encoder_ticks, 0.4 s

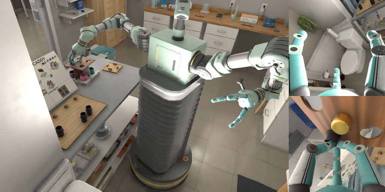R joints 85 113 -91 113 -130 66 108, 308 -666 161, 46 -30 -84, 49 87 -5, 8, tips 0 -14 146, 9 6 146, -9 6 146. L joints 152 43 82 138 3 135 5, 198 396 321, 85 -48 -21, -53 -80 -29, 142, tips 0 82 147, 71 -41 147, -71 -41 147. Torso joints 389. Base. Camera 939 545 897, -60 -50 -63, -66 75 5
3010,3338,1007,3336,571,2801,3278,8,0,-14,146,9,6,146,-9,6,146,3779,2541,2981,3618,2084,3581,2102,142,0,82,147,71,-41,147,-71,-41,147,389,0,0,2048

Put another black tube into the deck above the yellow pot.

2992,3315,1094,3363,577,2884,3262,13,0,-15,146,12,8,146,-12,7,146,3778,2540,2982,3618,2085,3581,2102,142,0,82,147,71,-41,147,-71,-41,147,389,0,0,2048
